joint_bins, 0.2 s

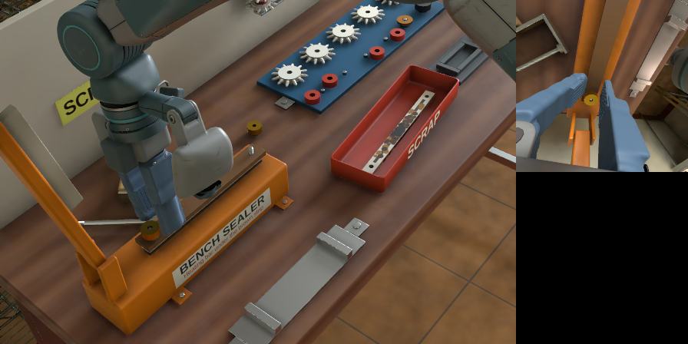R joints -36 43 83 6 65 -81, 497 363 97, -20 -3 -98, -89 -41 19, 26. Torso joints 243. Base. Camera -109 459 740, 68 -24 -69, -41 -91 -8

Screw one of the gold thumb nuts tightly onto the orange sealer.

118 132 120 130 131 137 74 128 128 128 128
